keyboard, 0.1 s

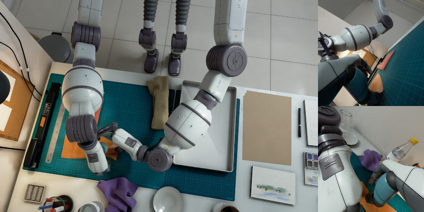R -212 981 82, -1 98 20, 8 20 -98, 33, tips 21 32 153, 30 85 154, 6 85 154. L -204 990 142, -71 71 -1, 59 58 -56, 66, tips 21 -15 154, 30 -101 155, 5 -101 155. Base. Camera 1038, 1 96 29, 100 -1 0

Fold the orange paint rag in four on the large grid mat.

R> a3 r5 s1 l1 z2 L> z3
